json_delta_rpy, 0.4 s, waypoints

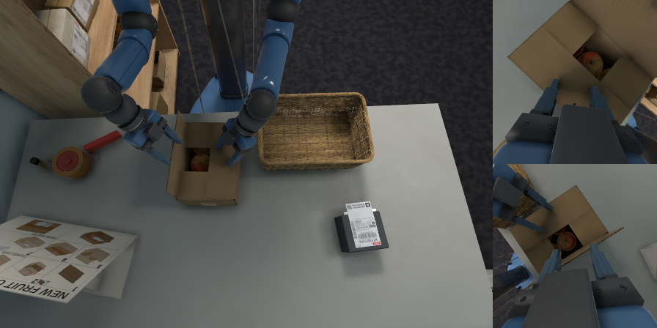R 544 -128 219, 25 40 -88, 89 -46 4, 57. L 525 13 123, 28 -49 -83, -87 -49 0, 60. Base. Camera 798 93 879, -30 -2 -95, 3 100 -3

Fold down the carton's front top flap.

{"right": {"position": {"x": 10.8, "y": -54.2, "z": -42.6}, "rotation": {"roll": 11.5, "pitch": -3.4, "yaw": -16.7}, "grip": 0.53}, "left": {"position": {"x": 0.2, "y": -1.2, "z": -3.4}, "rotation": {"roll": 0.0, "pitch": 0.1, "yaw": 0.1}}}
